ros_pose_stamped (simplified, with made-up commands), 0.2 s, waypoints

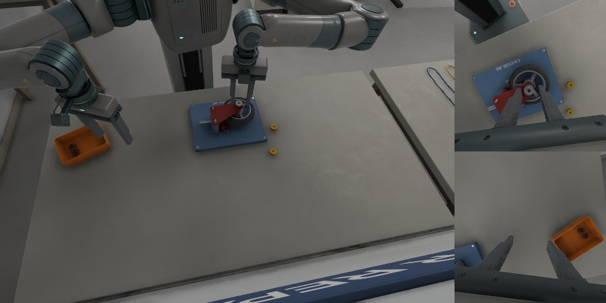R 451 -373 929, 0 0 -100, -59 -81 0, 80. L 434 38 893, 0 0 -100, 42 91 0, 40. Base. Camera 896 -216 1508, -42 20 -88, 38 92 2
right_pose: {position: {x: 0.4511, y: -0.3727, z: 0.9295}, orientation: {x: -0.951, y: 0.310, z: -0.001, w: 0.002}}
right_gripper: {position: 0.0801}
left_pose: {position: {x: 0.4343, y: 0.0384, z: 0.8928}, orientation: {x: -0.218, y: -0.976, z: 0.002, w: 0.000}}
left_gripper: {position: 0.0404}
base: {forward: 0.0000, left: 0.0000, turn_left: 0.000}

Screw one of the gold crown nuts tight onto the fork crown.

right_pose: {position: {x: 0.4507, y: -0.3722, z: 0.9299}, orientation: {x: -0.951, y: 0.309, z: -0.001, w: -0.001}}
left_pose: {position: {x: 0.4553, y: 0.0641, z: 0.9021}, orientation: {x: -0.053, y: -0.999, z: 0.001, w: 0.001}}
base: {forward: 0.0002, left: 0.0002, turn_left: 0.001}
